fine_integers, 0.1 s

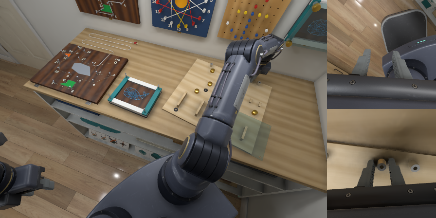R 241 -780 24, 0 0 -100, -81 -58 0, 26. L 253 198 222, 0 0 -100, -34 -94 0, 40. Base. Head -36 58. Camera 27 -42 689, 43 -31 -85, -59 -81 0
24069,-77950,2441,-27909,14379,-5,2599,25328,19838,22162,-30930,5393,42,4035,0,0,0,-6270,10155

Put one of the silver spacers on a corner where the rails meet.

24078,-77950,2510,-27917,14374,0,898,25325,19842,22162,-30936,5396,43,4035,2,3,3,-6254,10146
